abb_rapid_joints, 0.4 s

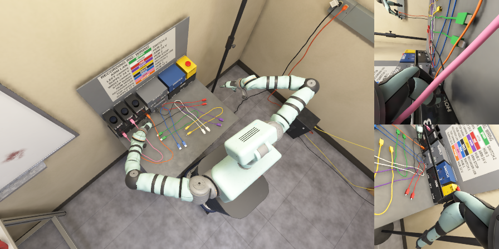R joints 113 105 -118 131 79 -43 31, 431 -331 200, 15 -21 -97, 82 57 0, 61, tips 13 -11 103, 13 89 104, 5 37 63. L joints 73 63 -94 84 -25 11 55, 598 224 41, 61 0 -79, -10 99 -8, 6, tips 11 -27 104, 13 -52 105, 6 -38 52. Torso joints 264. Base. Camera 108 336 1304, 24 -25 -94, -61 -79 6
T_ROB_R: MoveAbsJ [113.1,105.0,-117.9,131.0,79.3,-42.6,31.1], vmax, fine, tool0;
T_ROB_R: g_MoveTo 60.9;
T_ROB_R: Set_thumb [12.7,-10.6,103.2];
T_ROB_R: Set_index [13.2,88.9,103.9];
T_ROB_R: Set_middle [4.9,36.8,62.6];
T_ROB_L: MoveAbsJ [72.6,62.6,-94.0,83.7,-24.6,11.0,54.8], vmax, fine, tool0;
T_ROB_L: g_MoveTo 5.5;
T_ROB_L: Set_thumb [11.3,-27.2,104.4];
T_ROB_L: Set_index [12.9,-52.4,105.0];
T_ROB_L: Set_middle [5.7,-38.3,52.3];
Set_torso [263.7];
Set_base [0.0,0.0,0.0];

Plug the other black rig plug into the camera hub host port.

T_ROB_R: g_MoveTo 60.5;
T_ROB_R: Set_thumb [12.6,-10.3,103.3];
T_ROB_R: Set_index [13.4,89.0,104.2];
T_ROB_R: Set_middle [4.9,36.8,62.5];
T_ROB_L: MoveAbsJ [72.6,62.9,-94.1,84.4,-24.5,10.7,54.8], vmax, fine, tool0;
T_ROB_L: g_MoveTo 0.0;
T_ROB_L: Set_thumb [11.4,-33.2,103.1];
T_ROB_L: Set_index [13.9,-44.3,102.9];
T_ROB_L: Set_middle [5.7,-38.4,52.3];
Set_base [-0.1,0.0,0.0];
